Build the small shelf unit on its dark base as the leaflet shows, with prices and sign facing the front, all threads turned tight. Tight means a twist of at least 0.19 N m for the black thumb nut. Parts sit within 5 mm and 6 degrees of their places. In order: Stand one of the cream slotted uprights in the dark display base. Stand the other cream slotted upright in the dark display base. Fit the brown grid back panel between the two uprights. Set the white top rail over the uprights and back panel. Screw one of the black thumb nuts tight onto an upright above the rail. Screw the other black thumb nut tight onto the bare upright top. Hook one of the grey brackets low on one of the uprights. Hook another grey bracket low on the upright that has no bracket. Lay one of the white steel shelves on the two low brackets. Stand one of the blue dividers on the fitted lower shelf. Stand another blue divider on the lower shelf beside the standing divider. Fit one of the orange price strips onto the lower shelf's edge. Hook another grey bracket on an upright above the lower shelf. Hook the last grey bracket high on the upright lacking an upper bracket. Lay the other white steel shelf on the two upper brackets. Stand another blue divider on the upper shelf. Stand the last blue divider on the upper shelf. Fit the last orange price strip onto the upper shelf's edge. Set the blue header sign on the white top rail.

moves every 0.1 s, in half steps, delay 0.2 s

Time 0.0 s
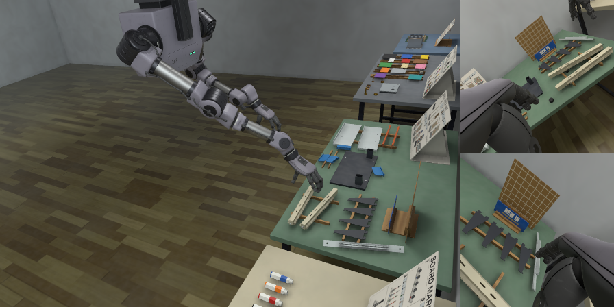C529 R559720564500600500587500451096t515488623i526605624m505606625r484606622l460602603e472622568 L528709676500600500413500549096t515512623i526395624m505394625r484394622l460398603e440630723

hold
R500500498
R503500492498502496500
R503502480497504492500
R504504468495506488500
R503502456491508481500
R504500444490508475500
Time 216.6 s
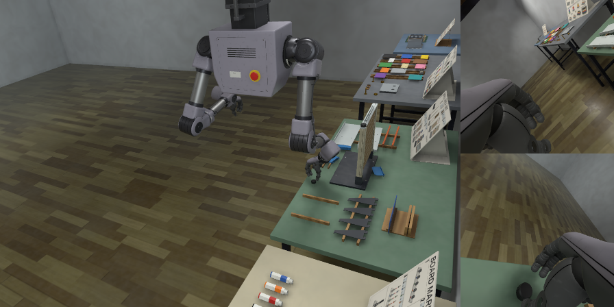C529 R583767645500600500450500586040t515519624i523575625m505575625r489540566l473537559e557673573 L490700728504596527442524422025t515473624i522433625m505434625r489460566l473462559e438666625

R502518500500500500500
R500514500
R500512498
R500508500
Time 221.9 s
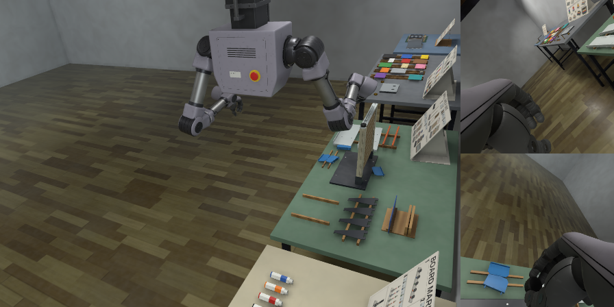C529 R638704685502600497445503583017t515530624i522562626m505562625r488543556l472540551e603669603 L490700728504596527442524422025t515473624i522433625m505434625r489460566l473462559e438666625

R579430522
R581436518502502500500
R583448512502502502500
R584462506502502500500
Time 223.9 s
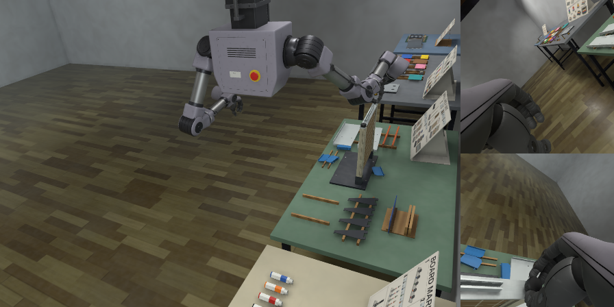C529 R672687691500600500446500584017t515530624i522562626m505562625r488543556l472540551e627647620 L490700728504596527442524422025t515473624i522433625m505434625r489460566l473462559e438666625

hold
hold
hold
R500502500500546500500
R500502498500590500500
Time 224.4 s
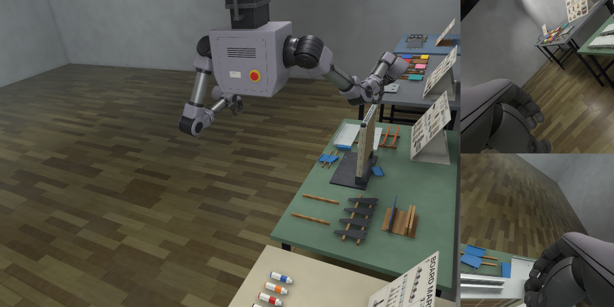C529 R672688691500600500446500584017t515529624i522562625m505561625r488543556l472540551e627647620 L490700728504596527442524422025t515473624i522433625m505434625r489460566l473462559e438666625

R496502498500610500500
R496502500502610500500
R496502500502610500500
R498502500500610500500
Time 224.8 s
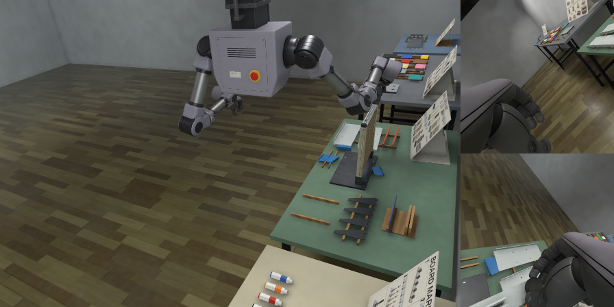C529 R672688691500600499495501600017t513529624i522561625m505562625r488543556l472540551e621656610 L491700728504596527442524422025t515473624i522433625m505434625r489460566l473462559e438666625

R498502502500610500500t504518495
R498502502500612498500
R498502500498610498500
R498502500498612500500
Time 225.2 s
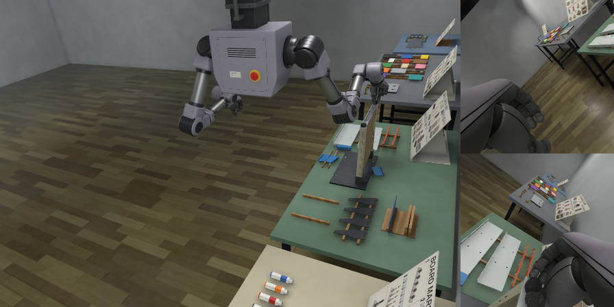C529 R672688691499600500568501573017t514529624i522561625m505562625r488543556l472540551e607665613 L490700728504596527442524422025t515473624i522433625m505434625r489460566l473462559e438666624

R498502502498610500500
R498502502498610500500
R498502502498610500500
R500502502498610500500
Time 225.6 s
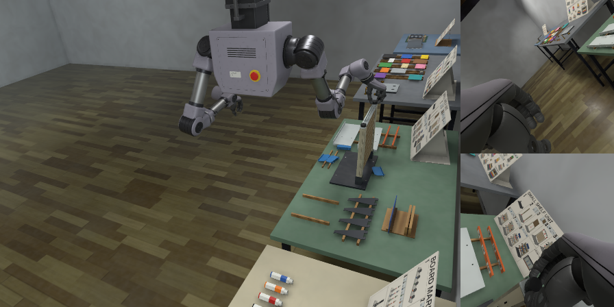C529 R672688691499600501600501502017t515529624i522561625m505561625r488543556l472540551e597664630 L490700728504596527442524422025t515473624i522433625m505434625r489460566l473462559e438666624

R500502502498612500500
R500502500498606500500t502514496i499492497m500495498
R498502500498566500500t501505499i500497499m500498499
R498500500500528500500t500499500i500501500m500499500
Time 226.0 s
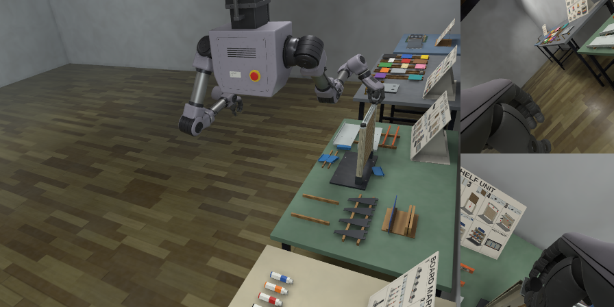C529 R672688691500600501571501430017t515529624i522561625m505561625r488543556l472540551e601650648 L490700728504596527442524422025t515473624i522433625m505434625r489460566l473462559e438666624

Rm500500499
Rt500499500i500501500m500501500
hold
Rt501497500i500503500m500503500
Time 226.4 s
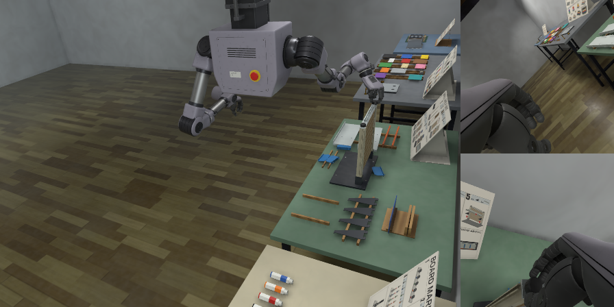C529 R672688691500600501548500412021t514527624i522563625m505563625r488543556l472540551e604643653 L490700728504596527442524422025t515473624i522433625m505434625r489460566l473462559e438666624

Rt501494500i501508500m500508500r500499503l500499503
Rt501494500i501509500m500509500r500498506l501498505
R500500500t500497500i501506500m500506500r500497507l501498505
Rr500499506l500499505
Rr500500504l500500504
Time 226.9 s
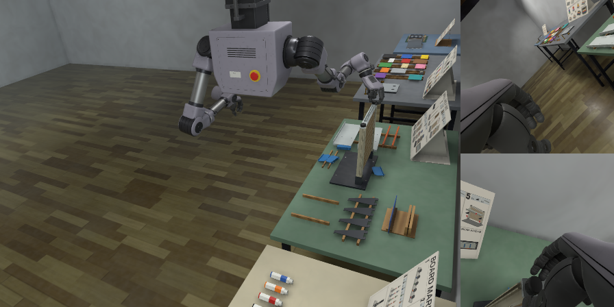C529 R672688691500600501548501412033t515522624i523570625m505570625r488541559l473539553e604643653 L490700728504596527442524422025t515473624i522433625m505434625r489460566l473462559e438666625

hold
hold
R500500500500480500500r500500501l500500501
R502498498500460500500
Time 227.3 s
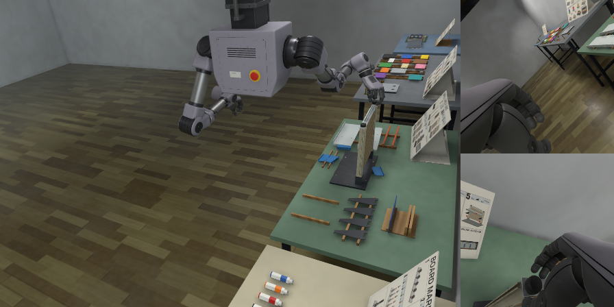C529 R672688691500600501548501412036t515521624i523573625m505573625r489540565l473538559e604643653 L490700728504596527442524422025t515473624i522433625m505434625r489460566l473462559e438666625

R500500496500450500500
R502498498500448500500
R500500500500432500500
R500500500500412500500
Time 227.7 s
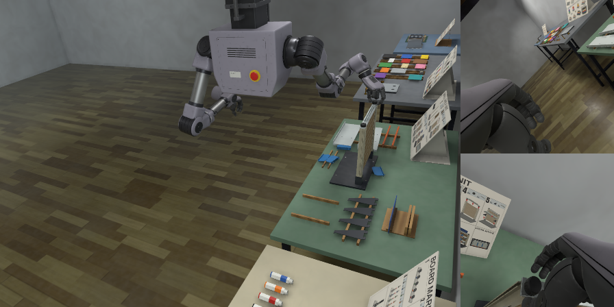C529 R672688691500600500567501426036t515521624i523573625m505573625r489540566l473538560e602649649 L490700728504596527442524422025t515473624i522433625m505434625r489460566l473462559e438666625

R500502498500404500500
R500500500500400500500
R500500502500400500500
R500500502502400500500
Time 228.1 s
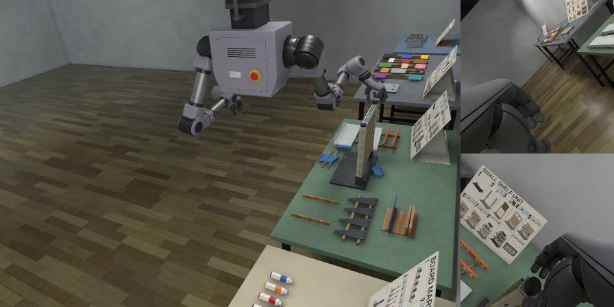C529 R672688691499600500597501476036t515521624i523573625m505573625r489540566l473538560e597660637 L490700728504596527442524422025t515473624i522433625m505434625r489460566l473462559e438666625

R500500500502402500500
R500500500502400500500
R500500502502400500500
R500500502502400502500
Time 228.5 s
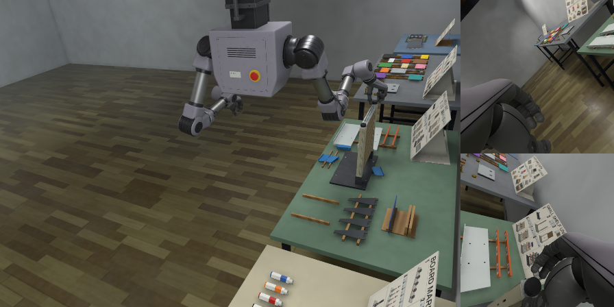C529 R672688691500600499589501546036t515521624i523573625m505573625r489540566l473538560e601666621 L490700728504596527442524422025t515473624i522433625m505434625r489460566l473462559e438666625

R500500502500400502500
R500500500500402502500t500502500i500498500m500499500
R500498500500400504500t500506500i499495500m500496500
R500498500502404504500t500509500i499491500m500492500
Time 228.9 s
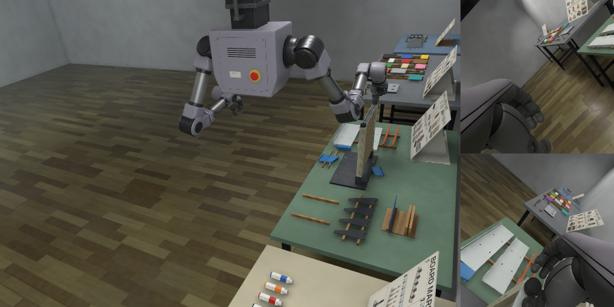C529 R672688691501600499536501593036t515521624i523573625m505573625r489540566l473538560e614662610 L490700728504596527442524422025t515473624i522433625m505434625r489460566l473462559e438666625

R500498500502438502500t500505500i499495500m500491501
R500500500502478502500t500499500i499494500m500496500
R500500500500532502500t500501500i500499500m500501500
R502500500498576502500t500507498i500497499m500500499r500500499l500500499
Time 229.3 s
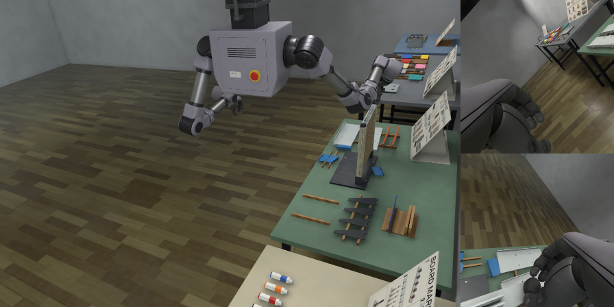C529 R672688691501600500474501597023t515527625i522565626m505565625r489540566l473538560e624653613 L491700728504596527442524422025t515473624i522433625m505434625r489460566l473462559e438666625

R500502498500596500500t501515496i500494498m500495498r500500497l500500497
R500502500502600500500t502520494i499491497m500491497
R500500500500600500500i499490497r500500497l500500497
R502500502500602500500t504517495r500500497l500500498
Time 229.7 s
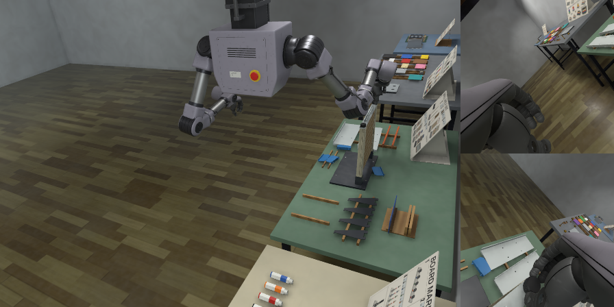C529 R672688691500600499516501599019t514529624i522563625m505563624r489540565l473538558e618659609 L490700728504596527442524422025t515473624i522433625m505434625r489460566l473462559e438666625

R502500502500602498500l500500498
R502500502498602498500i499490497r500500497l500500498
R500500502498602500500m500497499l500501498
R500500502498602500500r500501497l500501498
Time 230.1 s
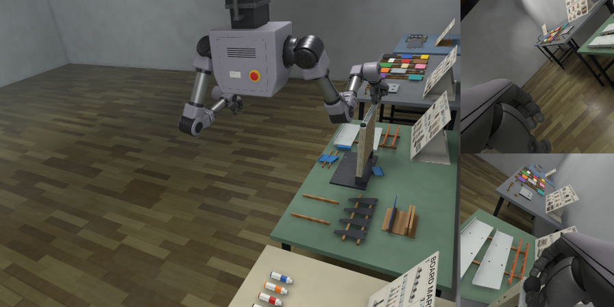C529 R672688691499600500577500564017t514530624i522563625m505561624r489540561l473538555e605665616 L490700728504596527442524422025t515473624i522433625m505434625r489460566l473462559e438666624

R502498502498600500500
R502498502498602500500t504516495i499491497r500501498l500501498
R502500502498602498500
R500498502498600498500
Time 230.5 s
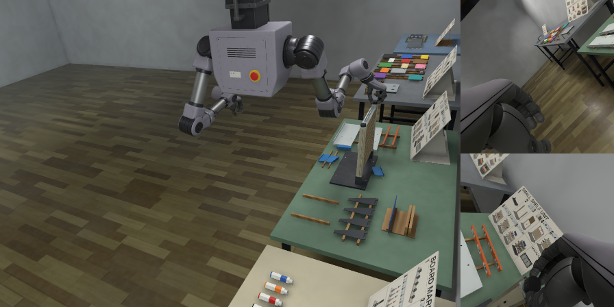C529 R672688690499600500600501496017t514530624i522563625m505561624r488541558l473539553e597663631 L490700728504596527442524422025t515473624i522433625m505434625r489460566l473462559e438666624

R500498502498600500500r500501499l500501499
R500498502498596500500t503511497i499493498m500497499
R502498500498564500500t501504499i500497499m500499499
R500498500500530500500t500499500i500499500m500500499r500499501l500499501
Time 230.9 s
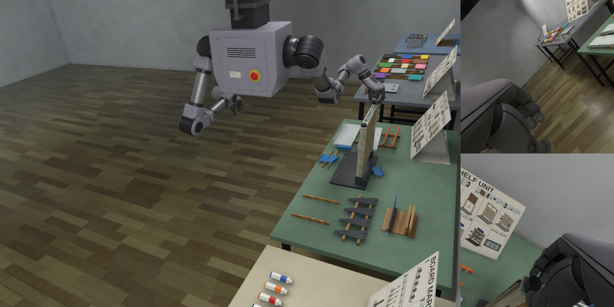C529 R672688690500600501572501430017t514530624i522563625m505561624r488542556l472540551e601651647 L490700728504596527442524422025t515473624i522433625m505434625r489460566l473462559e438666624

R500498500i500501500m500501500
Rt500499500
Ri500501500m500501500
Rt501497500i500503500m500503500
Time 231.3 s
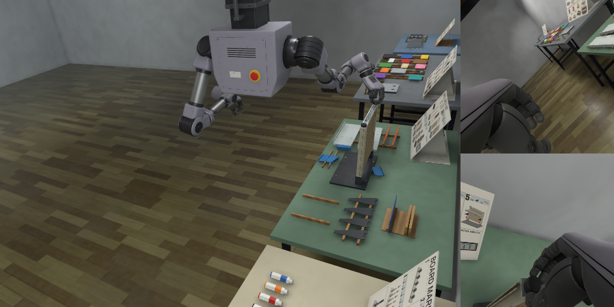C529 R672688690500600501548500412020t513528624i522564625m505562624r488542557l472539551e605643653 L490700728504596527442524422025t515473624i522433625m505434625r489460566l473462559e438666624

Rt501493500i501507500m500508500r500499502l500499502
Rt501493500m500508501r500499505l500499504
Rt501496500r500499506l500499505
R500500500500494502500r500500506l500499505
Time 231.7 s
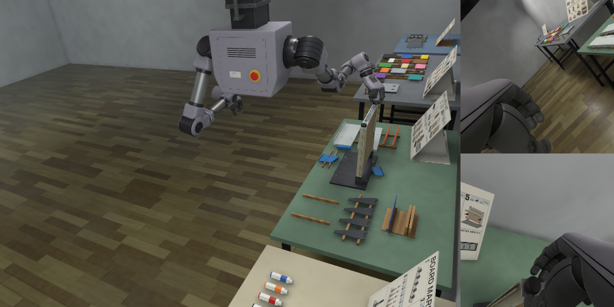C529 R672688690500600500548500412030t514524624i523570625m505568624r488541558l473539553e605643653 L490700728504596527442524422025t515473624i522433625m505434625r489460566l473462559e438666625

R502502500500460502500r500500504
R502502498500424500500l500500502
R498504498500406500500r500500501l500500501
R500502500500400498500
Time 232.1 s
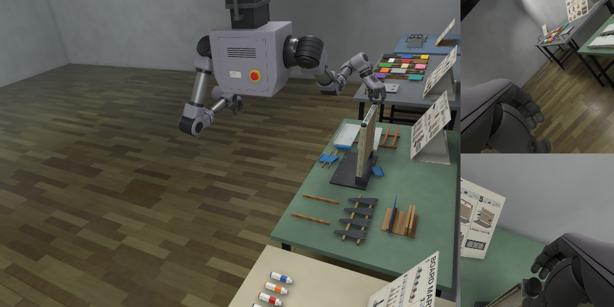C529 R673688691499600500564501423036t515521624i523572625m505572625r489540565l473537558e604646651 L491700728504596527442524422025t515473624i522433625m505434625r489460566l473462559e438666625

R502500500500400498500
R500500500500402500500
R498500500500400500500
R500500500502400500500
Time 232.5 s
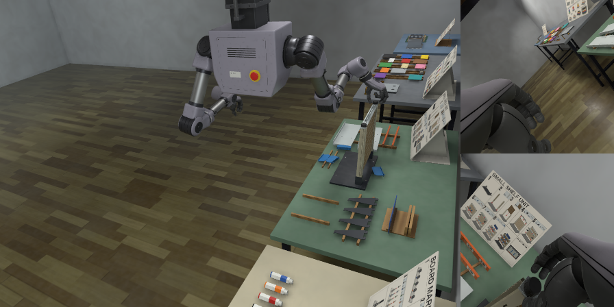C529 R673688690500600499599500484036t515521624i523572625m505572625r489540566l473537559e597660636 L490700728504596527442524422025t515473624i522433625m505434625r489460566l473462559e438666625

R500500500502400500500
R500500502502400502500
R500500502500400502500
R500500502500398502500
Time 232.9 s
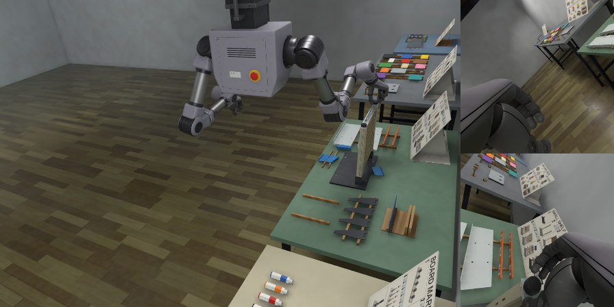C529 R673688690500600499584500554036t515521624i523572625m505572625r489540566l473537559e601666620 L490700728504596527442524422025t515473624i522433625m505434625r489460566l473462559e438666625

R500500500502398502500
R500500500502402502500t500501500i500498500m500499500
R500500500502402502500t500504500i500495500m500495500
R500498502502406504500t500508500i499492500m500492500
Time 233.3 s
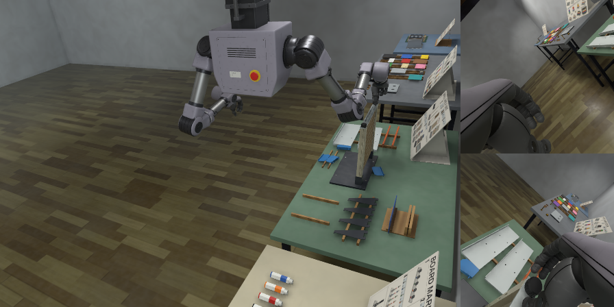C529 R672688691501600499526501596036t515521624i523572625m505572625r489540566l473537559e614661609 L490700728504596527442524422025t515473624i522433625m505434625r489460566l473462559e438666625

R500498500502438504500t500509500i500495500m500495500
R502498500500480502500t500503500i500495500m500495500
R500502500498532502500i500499500m500500499
R500502500500574502500t501506498i500496498m500497498r500500498l500500499
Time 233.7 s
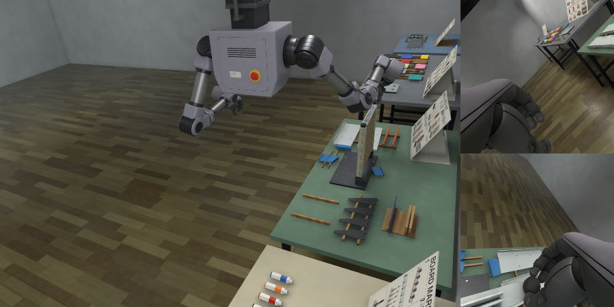C529 R672688691501600500473500596022t515528624i522565625m505565625r489540566l473537559e624653613 L491700728504596527442524422025t515473624i522433625m505434625r489460566l473462559e438666625

R498502498500596500500t502514496i500493498m500495498r500500497l500500497
R498500500500600500500t502515496i499493498m500494498
R500500502500600500500t502514496i499490497m500494498r500500497l500500498
R500500502500600500500t503515496i499489497m500494498r500500497l500500498
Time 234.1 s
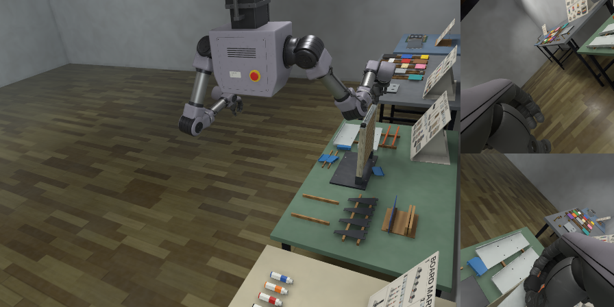C529 R672688690500600499525501597017t514530623i522564625m505562624r489540563l473537557e618659609 L490700728504596527442524422025t515473624i522433625m505434625r489460566l473462559e438666625

R500500502500602498500l500500498
R500500502500604498500r500501497l500500498
R500500502498602500500t503516495l500501498
R500500502498602500500
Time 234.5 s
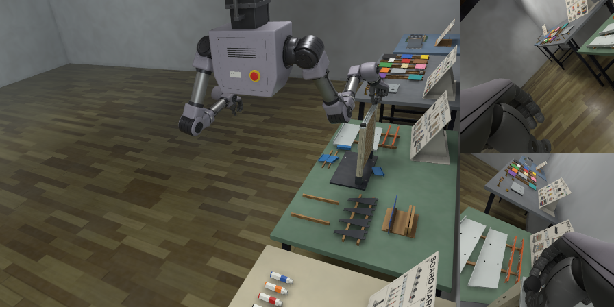C529 R672688690499600500583500556016t514530624i522563625m505560623r489540560l473537555e605665616 L490700728504596527442524422025t515473624i522433625m505434625r489460566l473462559e438666624

R500500502498600500500i499491497m500496499r500501498l500501498
R500500502498602500500
R502500502498602500500
R502500502498600500500t504516495m500495498r500501499l500501499
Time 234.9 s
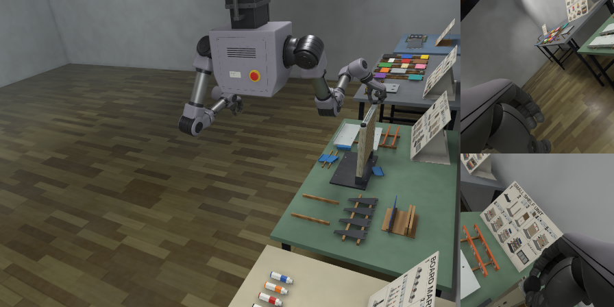C529 R672688690499600501599501486016t513530624i522563625m505560624r488542557l473539552e597663631 L490700728504596527442524422025t515473624i522433625m505434625r489460566l473462559e438666624

R500498502498600500500
R500498502498596500500t504512497i499493498m500496498
R500498502498566500500t501504499i500498499m500499499
R502498500498532500500t500499500i500500499m500501500r500499501l500499501
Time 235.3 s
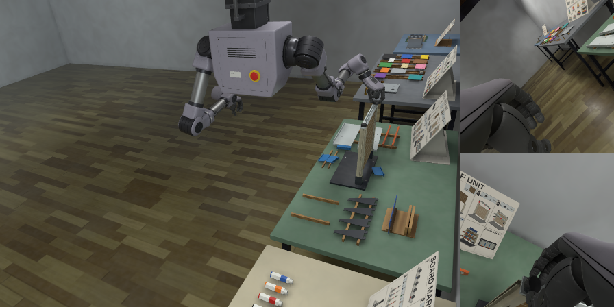C529 R672688690500600501566501425016t513530623i522563625m505560624r488543556l472540551e601651647 L490700728504596527442524422025t515473624i522433625m505434625r489460566l473462559e438666624

Ri500500499
R500498500500502502500t500499500i500501500
Rm500501500
Rt500497500i500503501m500503500
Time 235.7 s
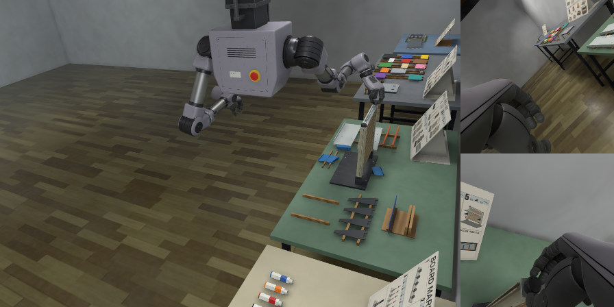C529 R672688690500600500548500412020t512528624i522564624m505562624r488542557l473539552e605643653 L490700728504596527442524422025t515473624i522433625m505434625r489460566l473462559e438666624

Rt501493500i501506500m500510500r500499502l500500502
Rt502493500i501506500m500510500r500499505l500499504
Rt502496500m500507501r500499505l500499505
R500500500500494500500i500502500m500502501r500499506l500499505
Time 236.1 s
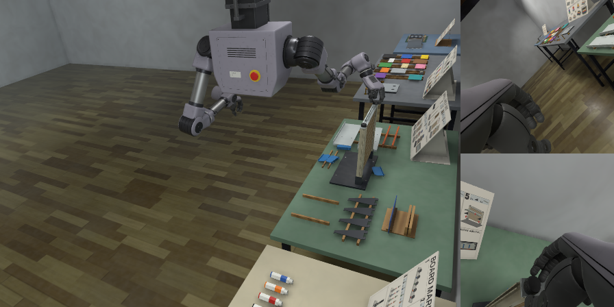C529 R672688690500600500548500412030t513523624i522569625m505568624r488541558l473539553e605643653 L490700728504596527442524422025t515473624i522433625m505434625r489460566l473462559e438666625

R502502500500460500500t501500501
R502502500500424500500r500500503
R500502498500404500500
R500500500500400500500r500500501
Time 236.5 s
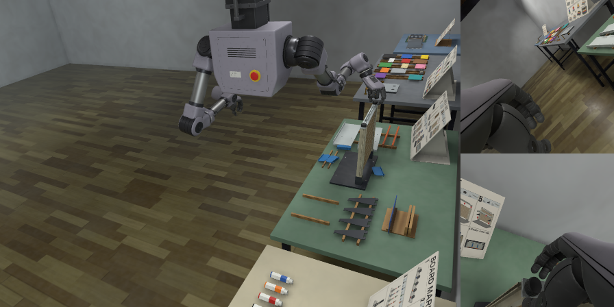C529 R673688691499600500564501423036t515521624i523572625m505572625r489540565l473537559e603646651 L491700728504596527442524422025t515473624i522433625m505434625r489460566l473462559e438666625

R500500500500402498500
R500500500502402500500
R500500500502402500500
R500500500500400500500
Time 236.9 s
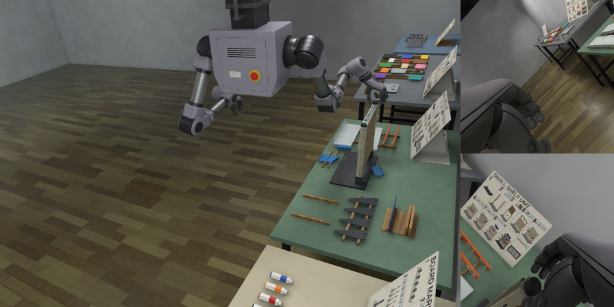C529 R673688691500600500599500484036t515521625i523572625m505572625r489540566l473537559e597660636 L490700728504596527442524422025t515473624i522433625m505434625r489460566l473462559e438666625

R500502500500400500500
R500500502502400500500
R500500500502400502500
R500500500500400502500
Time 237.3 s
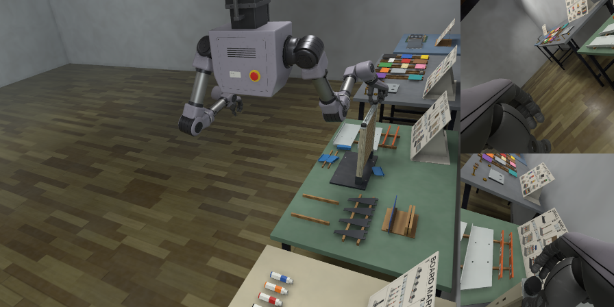C529 R673688691500600499584500554036t515521625i523572625m505572625r489540566l473537559e601666621 L490700728504596527442524422025t515473624i522433625m505434625r489460566l473462559e438666625

R500500502500402502500
R500500502502400502500t500503499m500499500
R500500500502402504500t500506499i500496500m500495500
R500500498500406504500t500505500i499493500m500492500
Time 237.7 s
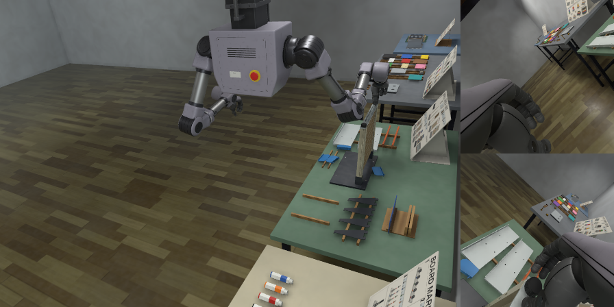C529 R672688691501600499527501596036t515521625i523572625m505572625r489540566l473537559e614662610 L490700728504596527442524422025t515473624i522433625m505434625r489460566l473462559e438666625

R500498500500436502500i499491500m500495500
R500498500502476502500t500503500i500496500m500495500
R500502498500532502500t500501500i500497500m500496500
R502502498500576502500t500504499i500500499m500498499
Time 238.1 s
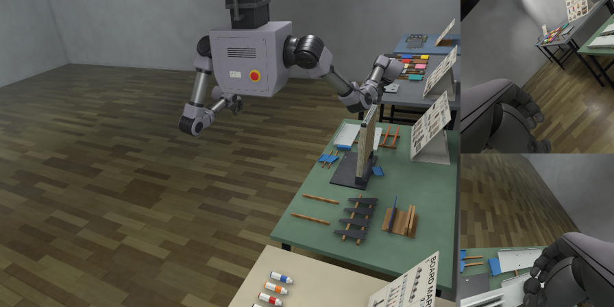C529 R672688691501600500473500596024t515526624i522564625m505565625r489540566l473537559e624653613 L491700728504596527442524422025t515473624i522433625m505434625r489460566l473462559e438666625

R498502500500596500500t501511497i500496499m500497498r500500497l500501498
R498500500500600500500t502517495i499493498m500494497l500500497
R500500502500600500500r500500497
R502500502500602500500t502515496i499491498m500492498r500500497l500500498
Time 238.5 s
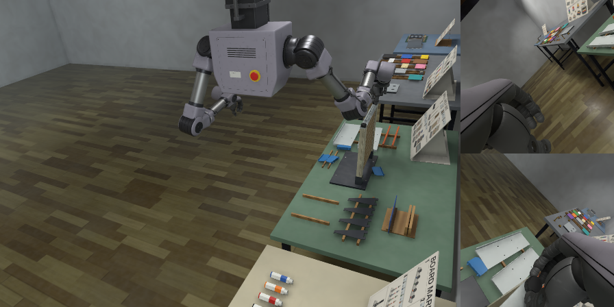C529 R672688691500600499524501597018t515530624i522564625m505563624r489540564l473538558e618659608 L490700728504596527442524422025t515473624i522433625m505434625r489460566l473462559e438666625

R502498502500602498500l500500498
R500500500498602498500r500500497l500500498
R500500500498600500500t502516495m500493497r500500497l500501498
R500500502498600500500
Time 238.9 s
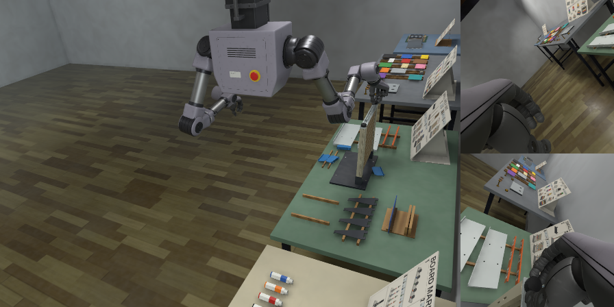C529 R672688691499600500583500556017t515530624i522562625m505561625r489540561l473538555e605665616 L490700728504596527442524422025t515473624i522433625m505434625r489460566l473462559e438666624

R500500500498600500500t502514496i499493498m500494497r500501497l500501498
R500500500498602500500l500501498
R500500500498602500500
R498500500498600500500r500501499l500501499
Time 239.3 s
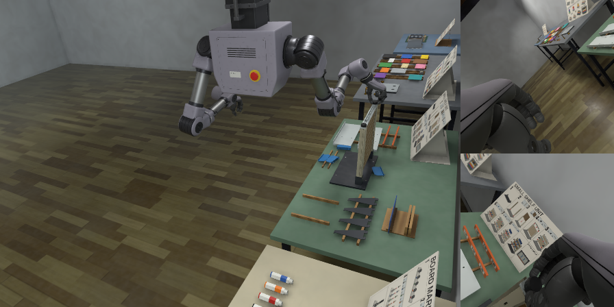C529 R673688690499600501599501487017t514530624i522563625m505561624r488541557l473539553e597663631 L490700728504596527442524422025t515473624i522433625m505434625r489460566l473462559e438666624

R498500500498598502500r500502499l500501499
R500498500498592502500t502510497i500495498m500496498r500501500
R500498498498562500500t501503499i500498499m500499499r500499500
R500498498498530500500t500499500i500501500m500501500l500499501
